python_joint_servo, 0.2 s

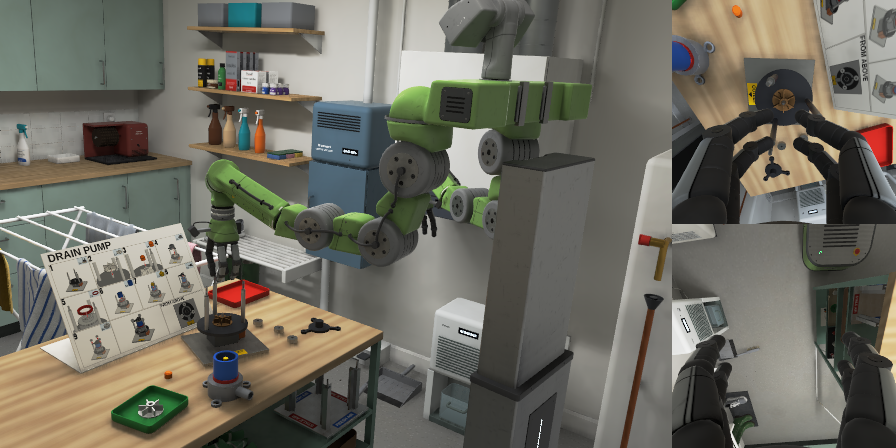R joints 27 -14 90 35 122 145 5, 465 -393 210, 0 0 -100, 0 100 0, 126, tips 18 -74 147, 18 74 147, -18 74 147, -18 -74 147. L joints 10 16 60 33 125 141 -80, 594 289 202, 0 0 -100, 97 -26 0, 23, tips 19 19 146, 18 -20 146, -18 -20 147, -18 20 147. Torso joints 848. Base. Camera -619 1205 759, 65 -72 -26, -73 -68 5
right.servo_j([0.474, -0.237, 1.568, 0.612, 2.136, 2.528, 0.091])
right.gripper.move(0.126)
right.move_thumb(0.018, -0.074, 0.147)
right.move_index(0.018, 0.074, 0.147)
right.move_middle(-0.018, 0.074, 0.147)
right.move_ring(-0.018, -0.074, 0.147)
left.servo_j([0.177, 0.287, 1.042, 0.583, 2.186, 2.460, -1.391])
left.gripper.move(0.023)
left.move_thumb(0.019, 0.019, 0.146)
left.move_index(0.018, -0.020, 0.146)
left.move_middle(-0.018, -0.020, 0.147)
left.move_ring(-0.018, 0.020, 0.147)
torso.move(0.848)
base.move(0.000, 0.000, 0.000)

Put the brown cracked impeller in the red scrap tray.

left.servo_j([0.179, 0.277, 0.971, 0.628, 2.236, 2.392, -1.343])
left.gripper.move(0.016)
left.move_thumb(0.019, 0.015, 0.146)
left.move_index(0.018, -0.015, 0.146)
left.move_middle(-0.018, -0.015, 0.147)
left.move_ring(-0.018, 0.015, 0.147)
